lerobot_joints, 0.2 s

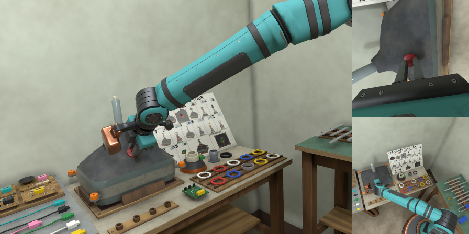R joints -46 2 113 -48 35 -19, 625 446 166, 70 11 -71, -70 -11 -71, 15. Camera -207 680 433, 88 -43 -20, -45 -89 -10
{"j1.pos": -46.0, "j2.pos": 2.5, "j3.pos": 113.4, "j4.pos": -48.1, "j5.pos": 35.3, "j6.pos": -19.4, "grip.pos": 14}

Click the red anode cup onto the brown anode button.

{"j1.pos": -46.1, "j2.pos": 2.3, "j3.pos": 113.3, "j4.pos": -47.6, "j5.pos": 35.7, "j6.pos": -19.9, "grip.pos": 22}
